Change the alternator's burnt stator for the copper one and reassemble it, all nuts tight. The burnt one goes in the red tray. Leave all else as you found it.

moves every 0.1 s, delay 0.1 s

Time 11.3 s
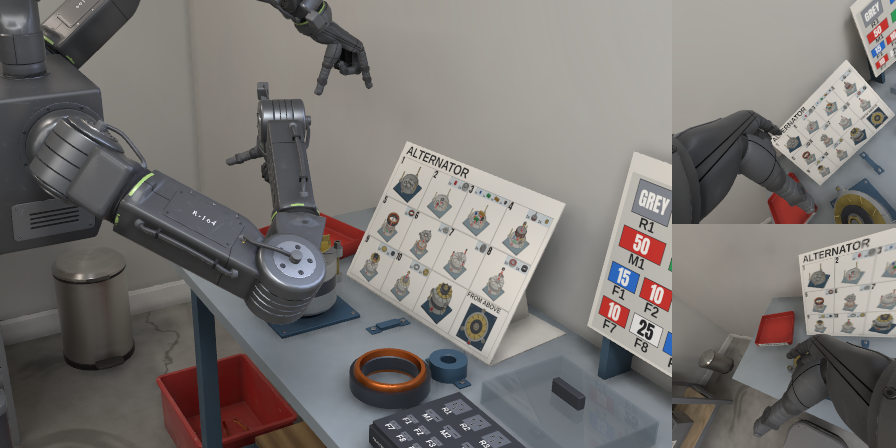C524 R462627603429554545569546555061t513489603i513589604m505537563r491533556l482532550e484628502 L504594612500600500412500453060t513511603i513412604m505463563r492466555l482468550e416546638

R462523514480497487500e519432544
R477528504479501483500e512428540
R492530496479504481500e506428534 Le501502501
R507530489480507479500e500427528
R521527484482510478500e494430523
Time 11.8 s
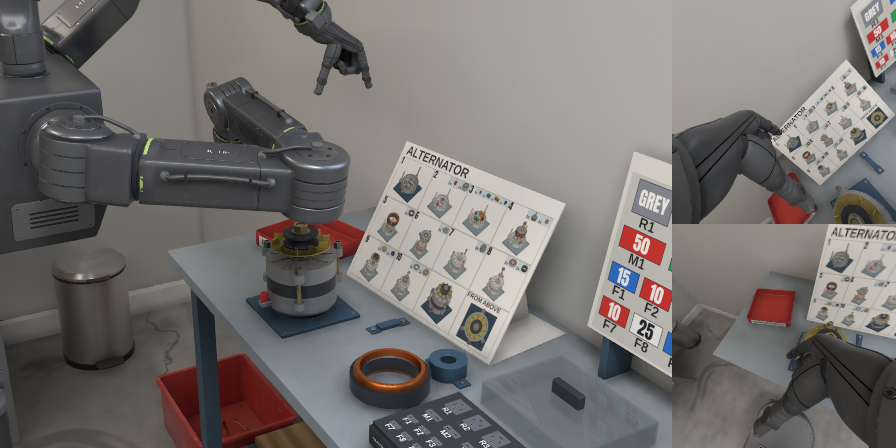C524 R448637609439576524576547544061t513489603i513589604m505537563r491533556l482532550e492600521 L504594612500600500412500453060t513511603i513412604m505463563r492466555l482468550e416546638

R532522480484512477500e490434518
R540516477485514477500e487439514
R544510475487514478500e484444512
R546504475490514479500e482450509
R545499475492514480500e482456507
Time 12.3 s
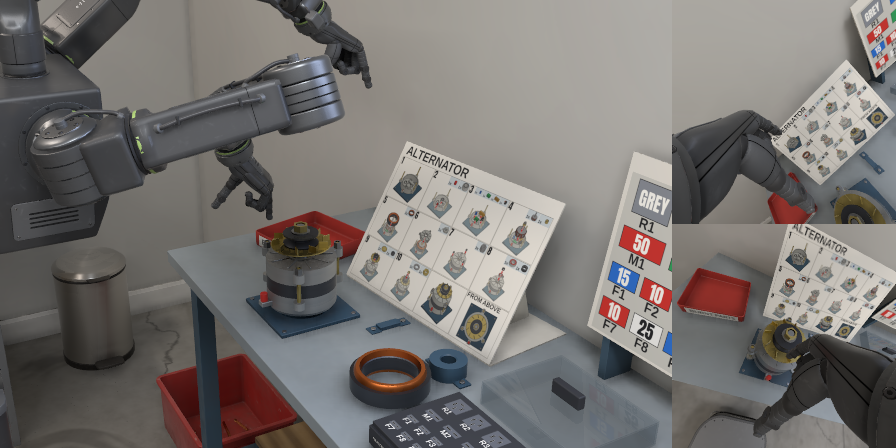C524 R461647600468594512593529521061t513489603i513589604m505537563r491533556l482532550e488573528 L504594612500600500412500453060t513511603i513412604m505463563r492466555l482468550e416546638

R541495476494513482500e482462505
R536492479495511485500e484469504
R530491482496509487500e486475503
R523492486497507490500e489482502
R515494490498505493500e492488502
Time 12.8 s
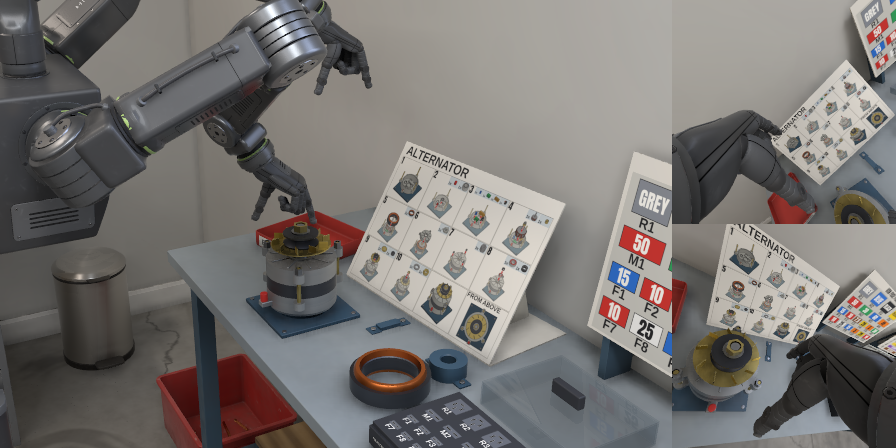C524 R479646591494600507600506502061t513489603i513589604m505537563r491533556l482532550e481557529 L504594612500600500412500453060t513511603i513412604m505463563r492466555l482468550e416546638

hold
R503498497
R500499499
hold
hold
